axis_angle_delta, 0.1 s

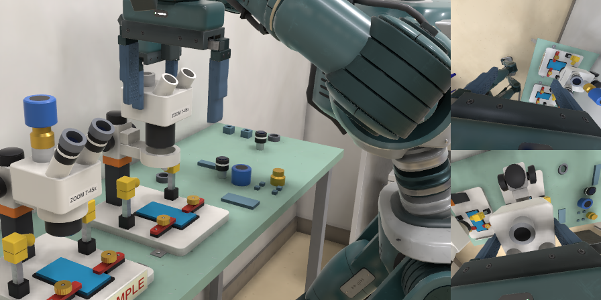R 454 -21 247, 1 -1 -100, -34 -94 0, 96. L 329 366 351, 1 -1 -100, 94 -35 1, 110. Base. Camera 175 1018 541, 12 -93 -35, -99 -15 4

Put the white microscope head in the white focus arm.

right position: -0.1 0.0 -1.1; rotation: 0.19 0.85 -0.50 0.1; gripper: 8.6
left position: -0.1 0.0 0.0
